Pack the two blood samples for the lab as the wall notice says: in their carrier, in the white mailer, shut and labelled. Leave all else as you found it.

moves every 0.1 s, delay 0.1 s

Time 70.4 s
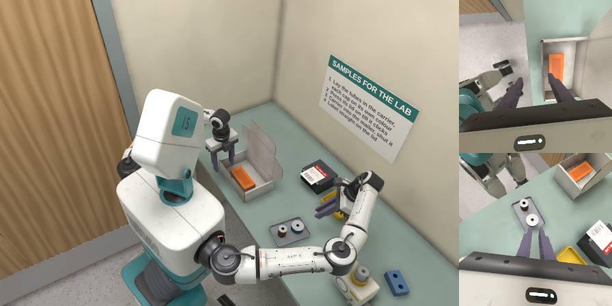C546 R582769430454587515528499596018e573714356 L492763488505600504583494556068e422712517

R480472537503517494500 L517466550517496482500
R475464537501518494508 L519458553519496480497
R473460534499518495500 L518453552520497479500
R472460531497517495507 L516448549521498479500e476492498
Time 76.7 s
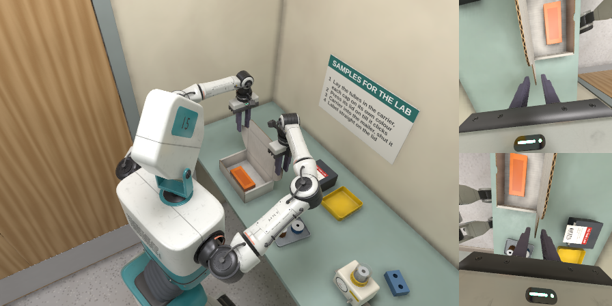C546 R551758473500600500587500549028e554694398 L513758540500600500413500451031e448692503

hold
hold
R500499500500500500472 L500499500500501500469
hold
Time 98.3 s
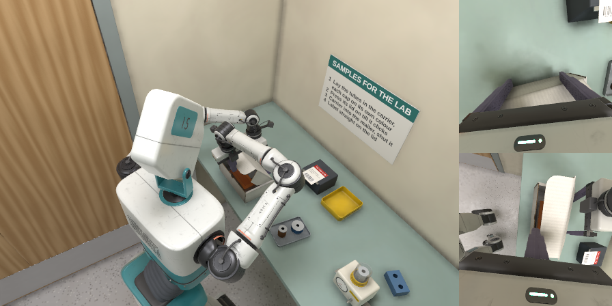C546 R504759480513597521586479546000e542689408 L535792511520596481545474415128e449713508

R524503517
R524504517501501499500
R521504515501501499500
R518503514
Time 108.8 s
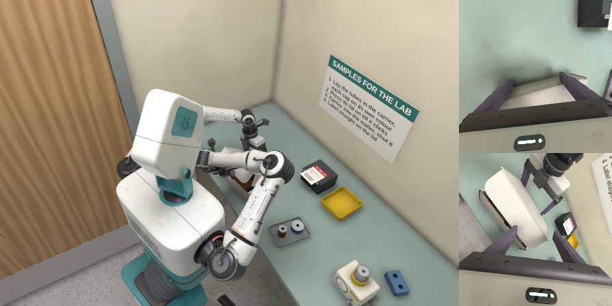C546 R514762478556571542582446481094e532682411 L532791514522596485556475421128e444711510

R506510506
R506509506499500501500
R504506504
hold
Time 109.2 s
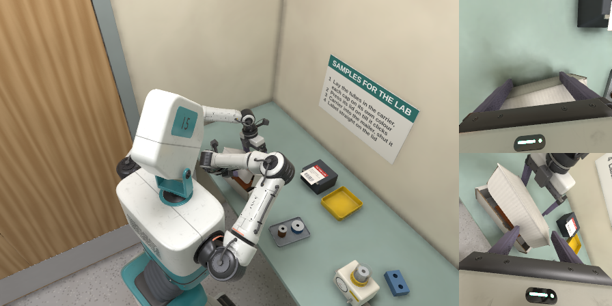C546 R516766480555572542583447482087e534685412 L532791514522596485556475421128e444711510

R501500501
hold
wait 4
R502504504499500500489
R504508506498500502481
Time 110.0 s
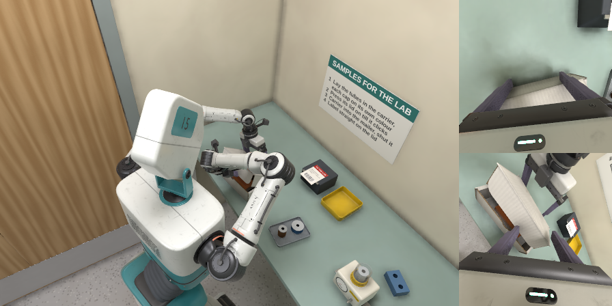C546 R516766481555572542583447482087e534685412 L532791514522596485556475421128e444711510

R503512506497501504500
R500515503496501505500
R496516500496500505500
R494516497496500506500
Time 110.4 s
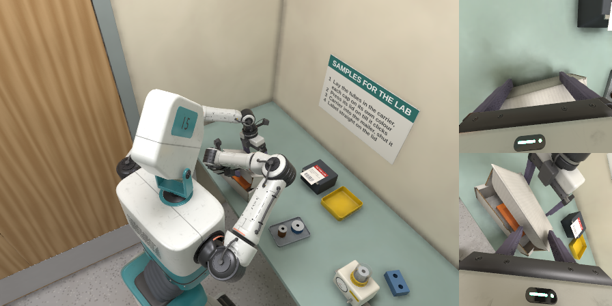C546 R516771482550578538586451485069e535689413 L532791514522596485556475421128e444711510

R493514494496501506500
R492514493497501505500
R491513492498500504503
R490512492
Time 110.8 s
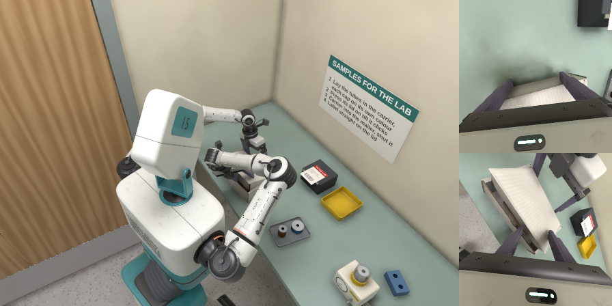C546 R514776480545583533589456487069e536691413 L532791513522596485556475421128e444711510

R492512494500501502500
R494514496499501502500
R496514498498500503500
R498513499498500504500
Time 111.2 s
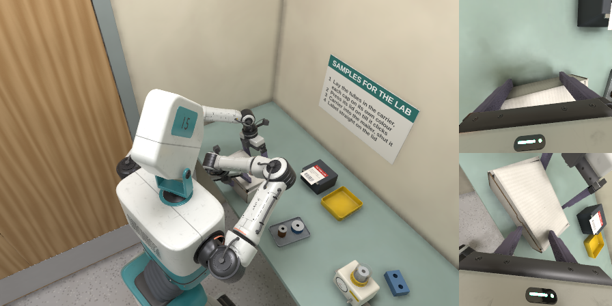C546 R510781478543584532590458488072e536694415 L532791513522596485556475421128e444711510

R500508500
hold
R500501500
hold
hold
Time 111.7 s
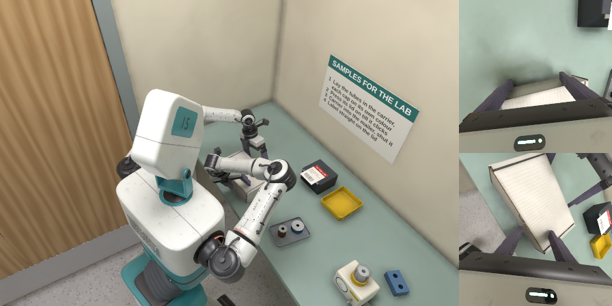C546 R510785477541586531591461488072e537696415 L532791514522596485556475421128e444711510

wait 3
R498491498 L505495504
R496480496 L509487507
R496467492500501500500 L507474504
R499461484499503500500 L503464502501500500500e502480496
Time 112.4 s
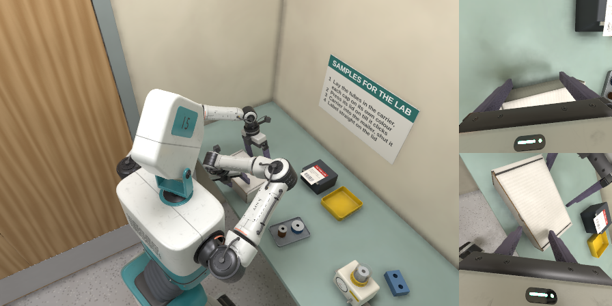C546 R508777476541586531591461488072e537692413 L534786515522596485556475421128e447710509

R509459470499508501500 L505467501507503500500
R520461457499512501500 L509479501513508501489
R527464450499513501500e522474462 L513491500519513502500
R529467447499513500500 L516496501523515502475
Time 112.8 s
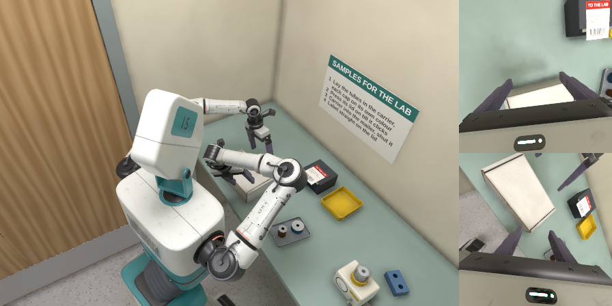C546 R515760459543587524589463475072e545681400 L538776516520598500547490412128e450701505

R529469445499513500500 L518497499524517501500
R529471445499513500500 L520496497524518500462
R530473445499513499500 L521495494524518499500
R530473444499513499500 L522493491523519499487
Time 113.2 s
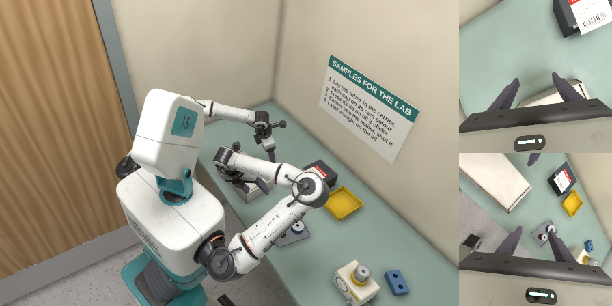C546 R528747435547587516583463459072e554675379 L546774514524593529522524405090e457694498

R529473445499514499500e511492444 L523492487522520499500
R527475448499514499500e501487442 L525492484521521498487
R521481459499512499500e496489453 L526494481520522498500
R514487472499509499500e495492468 L527494478520522499493
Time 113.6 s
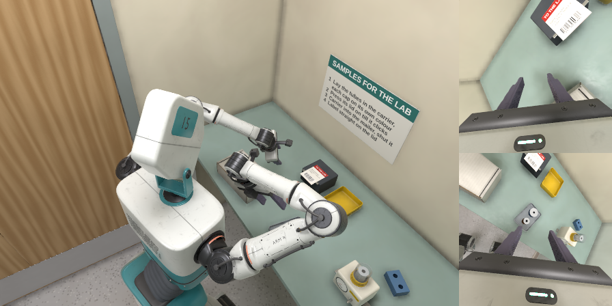C546 R538736414550587507574462445072e556671355 L557771508538579547494553416064e463690491

R508493486e496495485 L528497474519522499500
L528498471518523499500
L527500468518524500500e513507488
R500500500 L527503466517524500500e512511491
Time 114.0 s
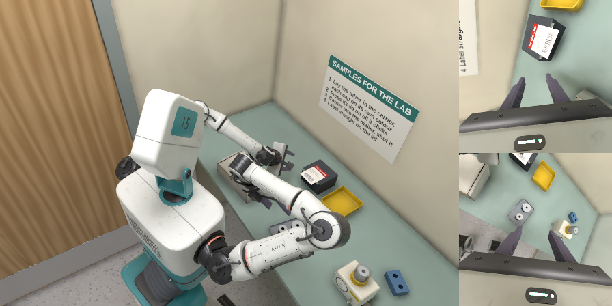C546 R540734410550586504572461442072e555670351 L567769497554566552472572437057e468689484

L525505467515522500500e511516495
L521506470513519501500e509516497
L515506477510514501500
L510504486506510500500
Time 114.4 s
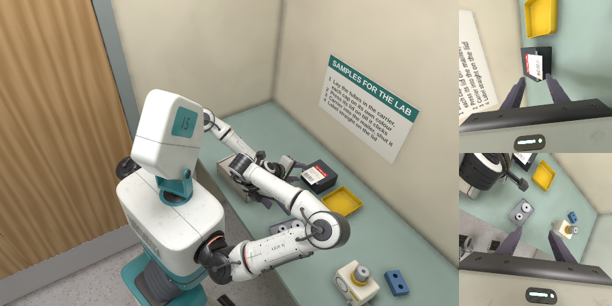C546 R540734410550586504572461442072e555670351 L577772483569556546456583465057e473695481

L505502493
hold
L500500500500500500500
hold
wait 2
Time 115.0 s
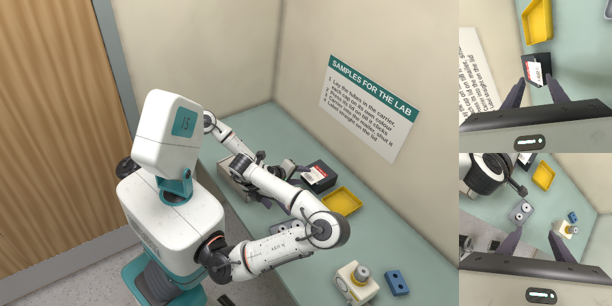C546 R540734410550586504572461442072e555670351 L579773480572554544454584471057e474696480

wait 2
L504503502
L507506505e502513504
L510509506e502519506
L510509507500501500500
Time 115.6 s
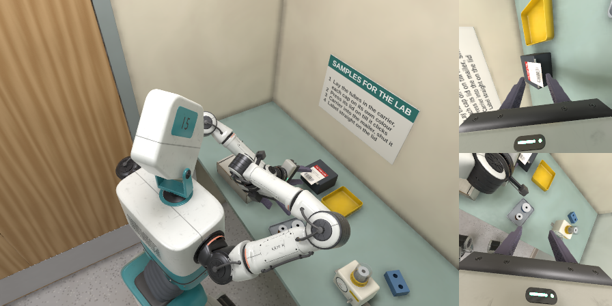C546 R540734410550586504572461442072e555670351 L582775482571555544454584471057e475701481

L510508506
L508506505
L505504503
hold
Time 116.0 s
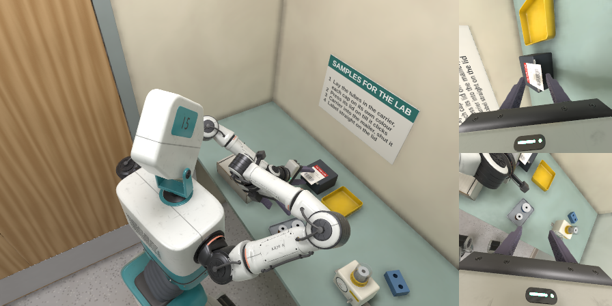C546 R540734410550586504572461442072e555670351 L585777484572554543454584472057e476705481

L500500499
L499500499500500500460
L500500500500500500460
L500500500500500500460
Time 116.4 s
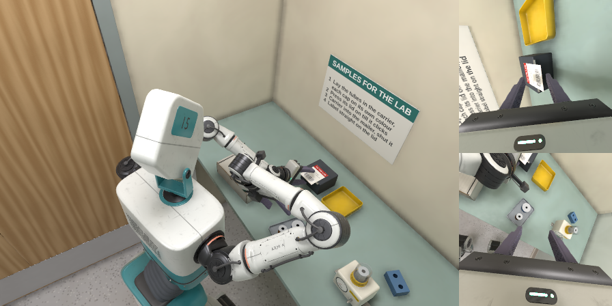C546 R540734410550586504572461442072e555670351 L585778484572554543453584472051e476705481

L500500500500500500460
L500500500500500500471
hold
hold
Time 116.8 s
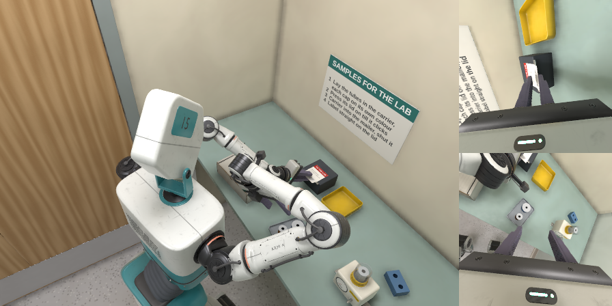C546 R540734410550586504572461442072e555670351 L585778484572554543453584472006e476705481

hold
hold
hold
L499494499
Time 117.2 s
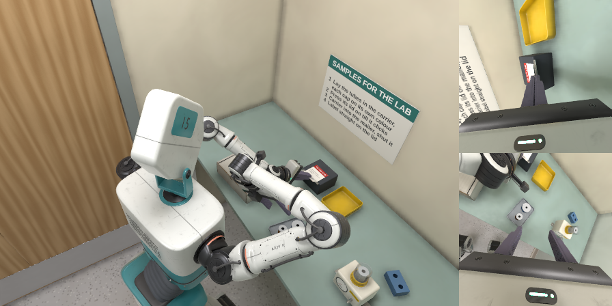C546 R540734410550586504572461442072e555670351 L585778484572554543453584472000e476705481

L498488499
L496483497
L495479497
L494477497
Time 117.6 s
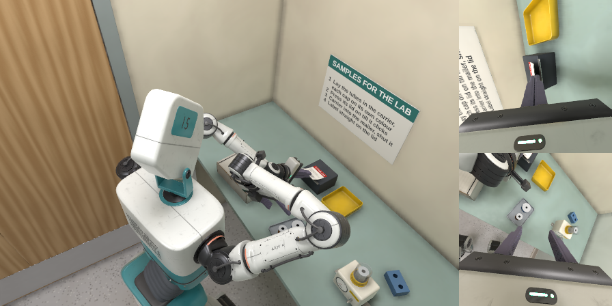C546 R540734410550586504572461442072e555670351 L584772483572554543454584472000e475702482

L494474496
L494476496
L495481497
L497489498
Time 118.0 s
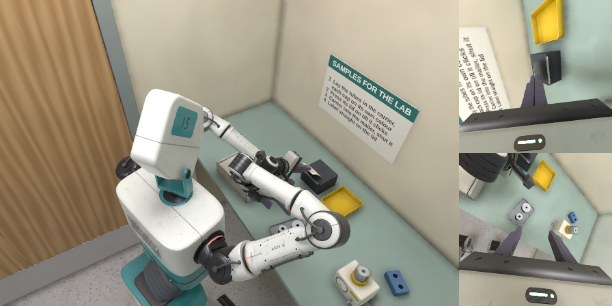C546 R540734410550586504572461442072e555670351 L581761482572554543453584472000e471693483

hold
hold
hold
hold
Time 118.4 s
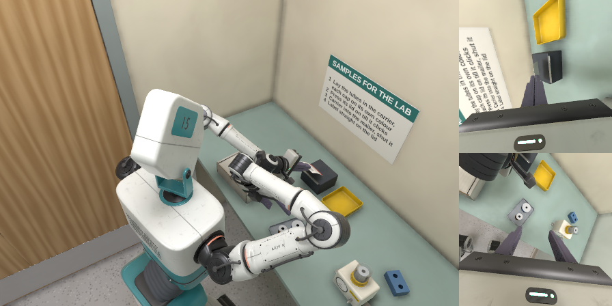C546 R540734410550586504572461442072e555670351 L581760481572554543453584472000e471692483

B500500501
B498500507
B493500520
R499500501 L499500501 B487500535
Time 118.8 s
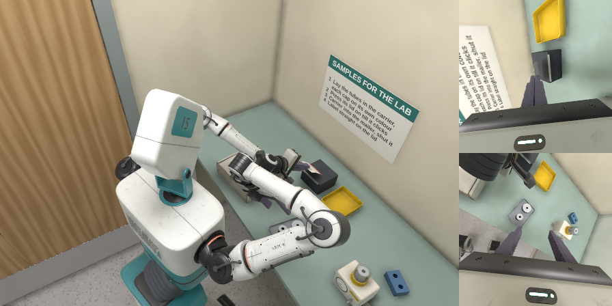C546 R539735412550586506573461444072e555670353 L578760484571555545454584470000e468693482

L498499501 B482499548
L498499501 B479499558
R500500500 B476498566
L499500501500499500500 B474498572
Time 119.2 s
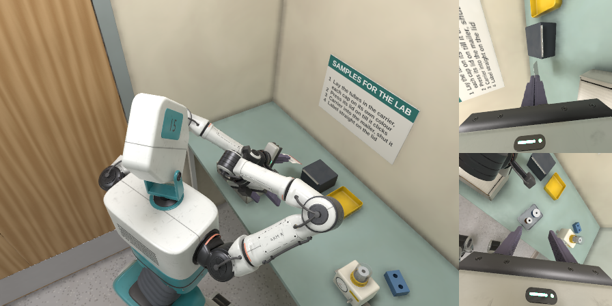C546 R528735421549586514581461457072e554670366 L553760499562555556460584463000e445692479

B473498574
B474499572
B476499568
B478499561
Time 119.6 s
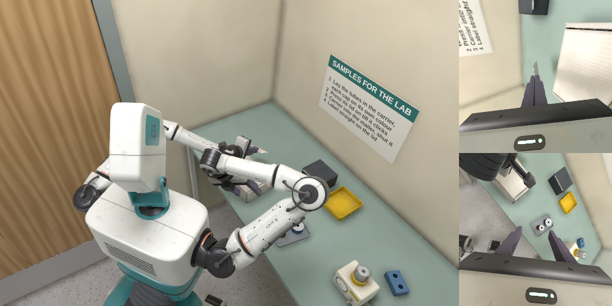C546 R513734429545586523588461474072e550670378 L523760510550554568468584456000e424692471

L501500500 B481499551
B486499539
L502500499 B491499525
L502501500 B496500511
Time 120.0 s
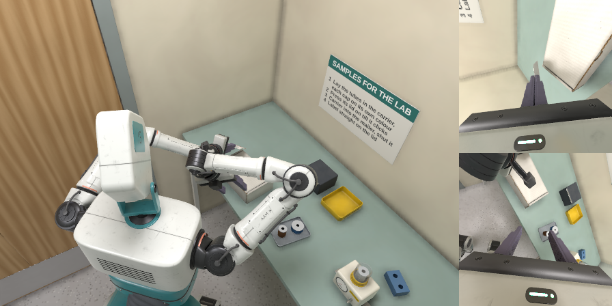C546 R501734432541586529591461486072e545670388 L500760514540554574475584452000e406693460

R502500500 L502501500
R501500500
hold
hold
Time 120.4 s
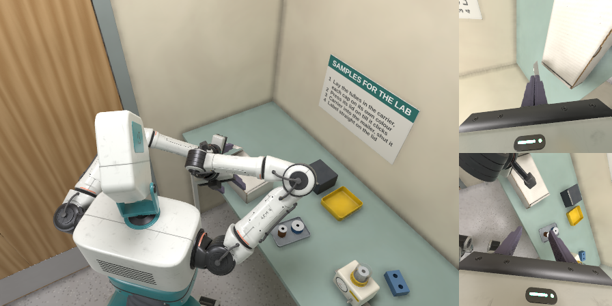C546 R501735433541586530591461487072e544670389 L499760515539555574475584451000e405693459

hold
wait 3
R504500507498497501497 L503499496500504500500
R509501516494494502500 L507498489499509500500
R516503529490491504500 L513497479499515501500
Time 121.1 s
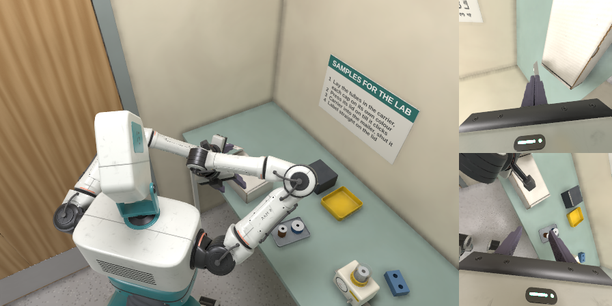C546 R502734435539587529592462491072e545671389 L500760513542555573473584452000e404693459

R522506541489487506500 L519498470499520501500
R527511548489485506500 L521503466500522500500
R530514551490485506500e508522511 L520508467500522499500
R530518552490485506500e503518514 L515509475500517499500
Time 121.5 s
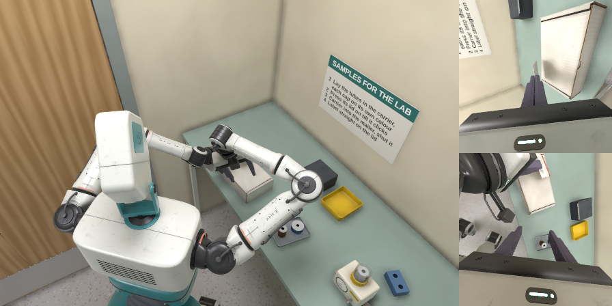C546 R514739455525595517594472518069e552683394 L509761498563555555458583464000e398692461

R529521552491485507460 L509507485501511499500
R528524551492486507460 L504505492500506500500
R527528549493486507474 L501502498
R525531545493485507500
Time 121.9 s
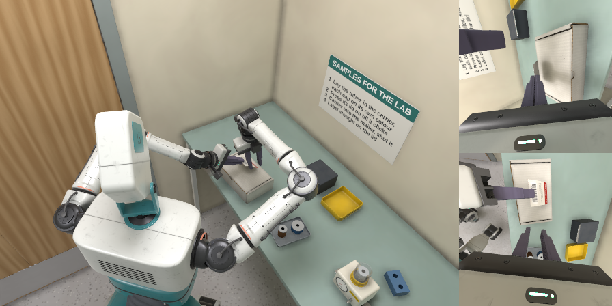C546 R525748474513599508591485538029e551690401 L511763494569555548455584469000e397694462

R522533541494485508500
R516528531496488506500
R510520520498492504500
R504509510500496502500
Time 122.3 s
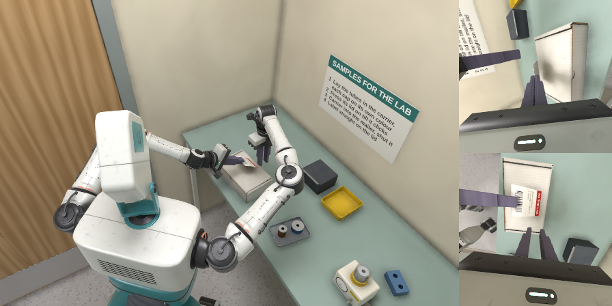C546 R534761489501600500583499556022e545699414 L511763494568555548455584468000e397694462

R500503504
hold
hold
R500499501500500500500
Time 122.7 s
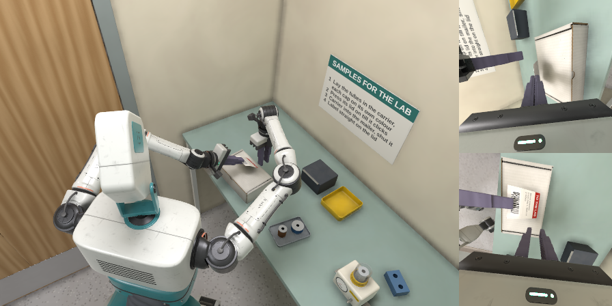C546 R534762491500600500582500557022e543701416 L511763494568555548455584468000e397694462

hold
hold
hold
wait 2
L500506501
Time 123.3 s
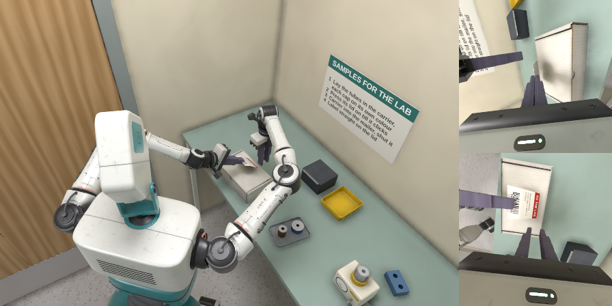C546 R534762491500600500582500558022e543701416 L511763494568555548455584468000e397694462

R499501501 L500511500501500499500
R494504506 L500513500
R488507512 L499512499e501508502
R482511518 L496513497
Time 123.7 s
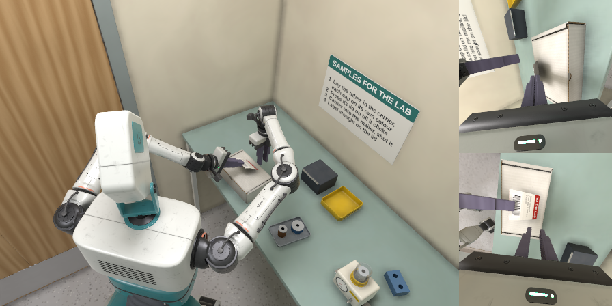C546 R532764493500600500582500557022e540702419 L511768494569554549456584469000e397698463

R479514520 L493514495
R478518518 L493515496
R479521513 L495516495
R482524504 L497516497
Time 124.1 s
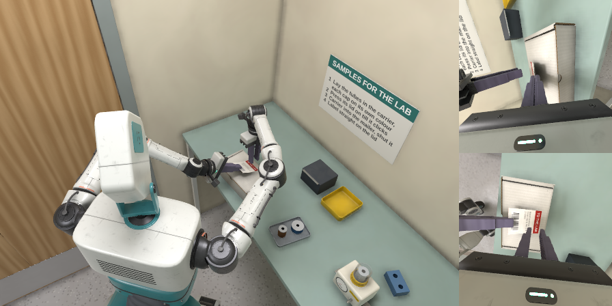C546 R522771501500600500582500558022e531706426 L508774492569554548456584469000e395703465

R487524496 L497515498
R492520494 L498510499
R495515496500500500500 L500503500500500500510
R498512498 L501499500
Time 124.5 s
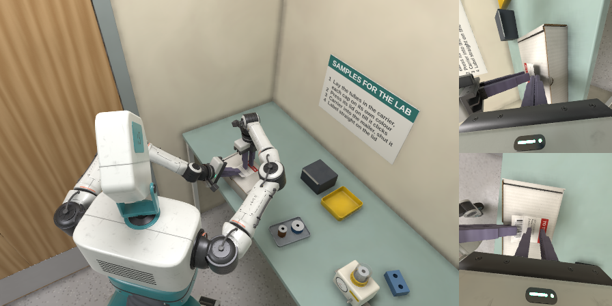C546 R518779499500600500582500558022e533709426 L508778492569554549456584469000e395707466

R499510499 L501498501
R500506500 L502497501
hold
L501499500
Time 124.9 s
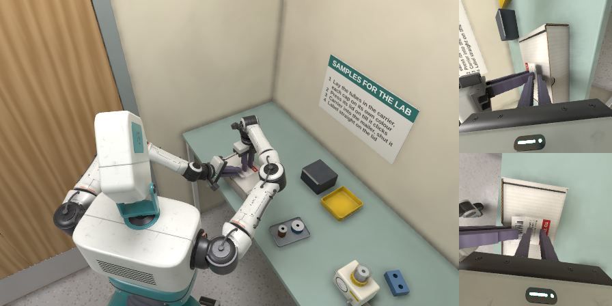C546 R518781499500600500582500558022e533710426 L508777492569554549456584469010e395706466

L500499499
L495496497
L490493495500500500503
L486490494e488486500
